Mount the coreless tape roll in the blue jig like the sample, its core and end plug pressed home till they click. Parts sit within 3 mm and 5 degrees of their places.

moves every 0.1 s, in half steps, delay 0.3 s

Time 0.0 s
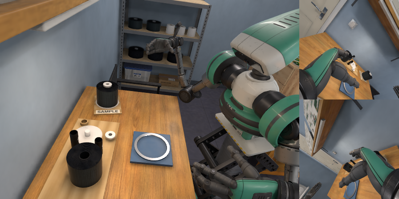C534 R520576478500505400400494500096t515488623i521606624m504606625r487607622l472604602e578652507 L552590328451512586586490550096t515512623i521394624m504394625r487393622l472396602e636651330

hold
B500503500
B501511500
B503523499
B504535499
B505545499
B506554499
B507560499
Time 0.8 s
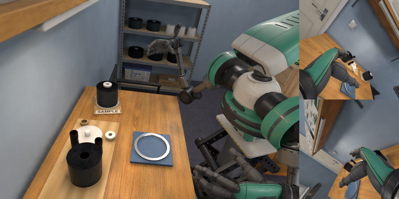C534 R521576474500505400400494500096t515488623i521606624m504606625r487607622l472604602e579652503 L552589324451512586586490550096t515512623i521394624m504394625r487393622l472396602e637651326

B508564499
B508566499
B508567498
B507565498
B507560499
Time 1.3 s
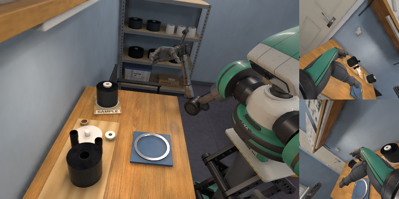C534 R525575445499505400400494500096t515488623i521606624m504606625r487607622l472604602e583652476 L556590294451512586586490550096t515512623i521394624m504394625r487393622l472396602e640651299

B506553499
B505544499
B504534499
B502523500
B501511500
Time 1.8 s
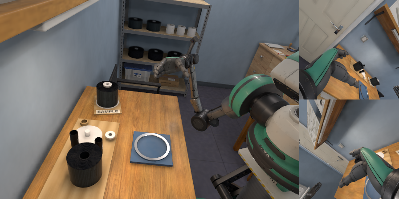C534 R529575414499505400400494501096t515488623i521606624m504606625r487607622l472604602e587652445 L560590264452512587586490550096t515512623i521394624m504394625r487393622l472396602e643651268

hold
hold
hold
hold
hold
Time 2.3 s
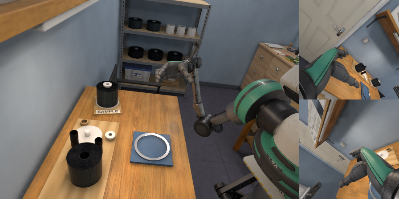C534 R530576407499505400400494501096t515488623i521606624m504606625r487607622l472604602e589652435 L561590257452512587586490550096t515512623i521394624m504394625r487393622l472396602e645651258

hold
hold
hold
hold
hold
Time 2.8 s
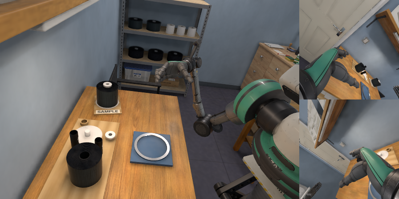C534 R530575407499505400400494501096t515488623i521606624m504606625r487607622l472604602e589652435 L561590256452512587586490550096t515512623i521394624m504394625r487393622l472396602e645651258

hold
Ri501500500r500495501
Rm501500500r500472499l501485506
Ri502500500m502500500r501440477l505454502
Rr502440452l507436478
Rr504464447l506451454
Rr502491466l504479458
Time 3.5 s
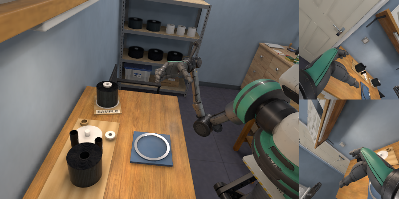C534 R530576407499505400400494501096t515488623i522605624m504606625r487598623l472602604e589652435 L561590257452512587586490550096t515512623i521394624m504394625r487393622l472396602e645651258

Rl501499476
Rr500501497l501501495
R494504501t500504501i501493501m500496500l501501497
R482512500504502499500t500510501i501487501m500490500r500500499
R462524501510504497500t500511501i500486501m500488500
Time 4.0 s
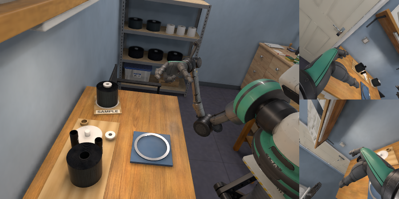C534 R530576407499505400400494501096t515488623i523606624m506606625r490540567l478538562e589652435 L561590257452512587586490550096t515512623i521394624m504394625r487393622l472396602e645651258

R442536502516506496500t500512500i500488500m500488500l500500499
R428546502520508495500t500512500i500489500m500488500
R417552501524510495500t500513500i500489500m500488500
R413554502527510494500t500513500i500496500m501488500e483478524
R413556502531512494500t500505500i500495500m501495500e479474525
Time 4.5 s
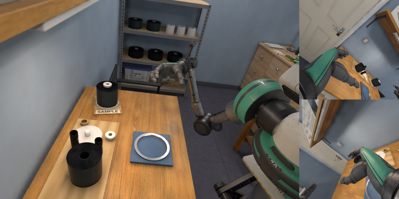C534 R522582407496513401400495503074t515501624i524589626m506593625r490540566l479539560e588650438 L561590257452512587586490550096t515512623i521394624m504394625r487393622l472396602e645651258

R415558501533514491500t500503500m500495500e479472525
R415558501535514491500i500498500m500499500e479470527
R417558501535514491500t500508499i500496499m500495499r500500498l500500498e477468525
R419560499535514493500t500502500i500499500m500499500r500501500l501500500e476468519
R419560499533514493500t500507499i500496499m500496499r500500499l500500499e474470514
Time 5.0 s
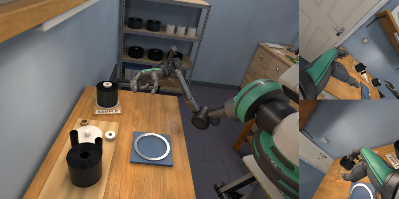C534 R502595408490535407401500510052t515513624i524579626m507581625r490540566l479539560e585645442 L560590257452512587586490550096t515512623i521394624m504394625r487393622l472396602e645651258

R419560499533514493500t500498500i500501500m500501500r500500501l500500501e469468508
R419562499535514493500i500501500e464470503
R417562497535514493500e459470493
R417564495533514493500e455472484
R415564495529514494500e454474474
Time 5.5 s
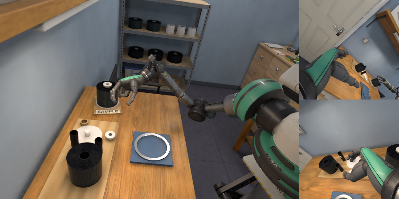C534 R482612409485561422402502521042t515519624i524576625m506576625r490540565l478539559e578637447 L560590257452512587586490550096t515512623i521394624m504394625r487393622l472396602e645651258

R419562495527512494500e453476466
R425556496524510495500e454478462
R435546495518508498500
R453534494512506498500
R471524496508504501500
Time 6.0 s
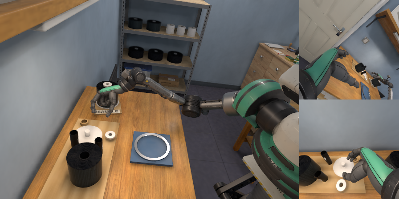C534 R459631410483582446405502532047t515516624i524578625m506578625r490540566l478539560e564629441 L560590257452512587586490550096t515512623i521394624m504394625r487393622l472396602e645651258

R487510496
hold
hold
hold
R500512484t500501500i500499500m500499500
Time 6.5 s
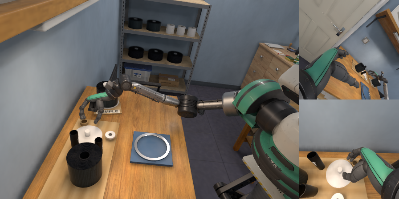C534 R450638409482587453406500535047t515516624i524578625m506578625r490540566l478539560e561627436 L560590257452512587586490550096t515512623i521394624m504394625r487393622l472396602e645651258

R498524468t500504500i500495500m500496500
R497536464
R496536472t500504500i500495500m500496500
R498534484t500504500i500496500m500496500
R499530492i500496500m500496500
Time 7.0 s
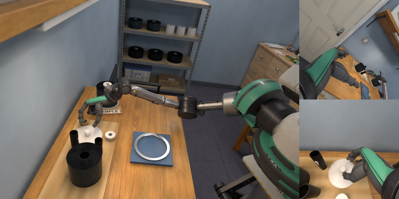C534 R450642405482587453406500535041t515519624i524574625m506575625r490540566l478539560e561629435 L560590257452512587586490550096t515512623i521394624m504394625r487393622l472396602e645651258

R500524498t500503500i500496500m500496500
R500518498t500503500i500496500m500496500e503508492
Rt500503500i500496500m500496500
Rt500503500i500496500m500496500
Rt500503500i500496500m500496500
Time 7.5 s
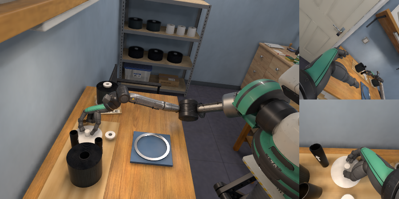C534 R450649402482587453406500535031t515523624i524568625m506569625r490540566l478539560e562631433 L560590257452512587586490550096t515512623i521394624m504394625r487393622l472396602e645651258

Rt500503500i500496500m500496500
Rt499503500i500496500m500496500
Rt499504500i500496500m500496500
Rt499499500i500495500m500496500
Ri499500500m500496500
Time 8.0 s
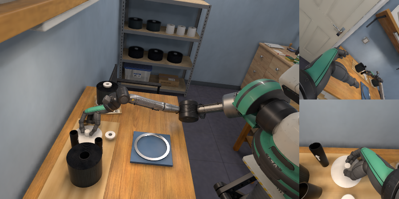C534 R450650402482587453406500535022t516526624i524563625m506564625r490540566l478539560e562631433 L560590257452512587586490550096t515512623i521394624m504394625r487393622l472396602e645651258

Rt500505499i499498499m500499499
Rt501515496i499496498m500497498r500500498l501500498
Rt502523494i499491497m499494497r500500497
Rt502522493i499490496m499492496l501501497
Ri498489497r500500497l501500497
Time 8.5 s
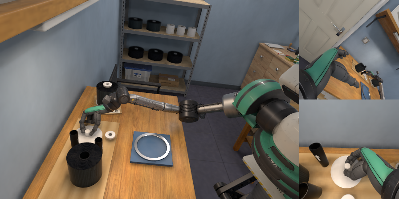C534 R450649402482587453406500535018t515528624i523560625m506561625r490540566l478539560e562631433 L560590257452512587586490550096t515512623i521394624m504394625r487393622l472396602e645651258

R500500502i498489496m500491496r500500497
Rl500500498
Ri498489496r500500497l500500498
hold
Rr500501497l500501498
R500496502
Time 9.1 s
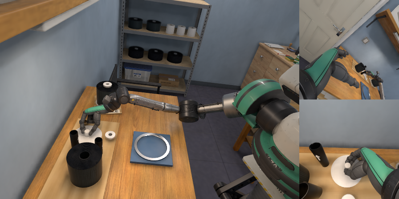C534 R450649402482587453406500535015t515530624i524560625m506560624r490540561l479539555e562631433 L560590257452512587586490550096t515512623i521394624m504394625r487393622l472396602e645651258

R500480502
R502460502500498500500m499492497r500501498l500501498
R508434499500494500500
R516418498502492498500e487476506
R534408495502488500500r499501499l500501499e492478513
R554410493502486500500e503486522
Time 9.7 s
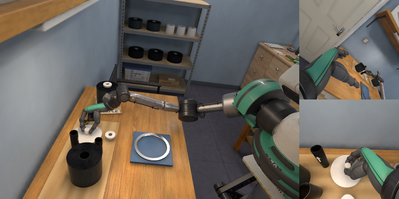C534 R450644402483587453406500534015t515530624i523560625m506560625r490541557l478541552e561629434 L560590257452512587586490550096t515512623i521394624m504394625r487393622l472396602e645651258

R578428492502484500500e519500536
R596452491502482500500e532512540
R606480490502480498500e544524544
R609494487502480498500e552526543
R611512485502482498500e560530542
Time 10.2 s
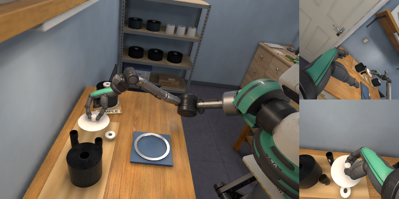C534 R462624401487587453403499524015t515530624i523560625m505560625r490542556l478542551e563627440 L560590257452512587586490549096t515512623i521394624m504394625r487393622l472396602e645651258

R611518487502482498500e566530540
R609528487502480498500e569532535
R607532488502480498500e572532529
R605538486502482498500e578534522
R603538486502484498500e579532516
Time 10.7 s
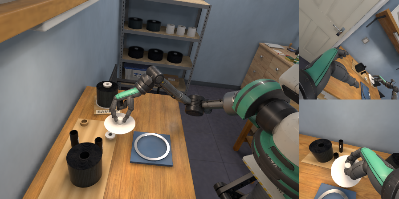C534 R487624397494588453401499510015t515530624i523560625m505560625r490542556l478542551e575633449 L560590257452512587586490549096t515512623i521394624m504394625r487393622l472396602e645651258

R593538487502488498500e578532510
R581536489502490498500e571528504
R557532492500492498500
R538526495500494498500
R518514500
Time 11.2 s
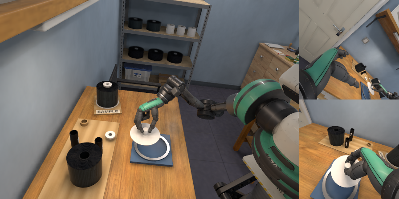C534 R514633394501589454400499496015t515530624i523560625m505560625r490542556l478542551e597642454 L561590257452512587586490549096t515512623i521394624m504394625r487393622l472396602e645651258

hold
R500500500
hold
hold
R498512500
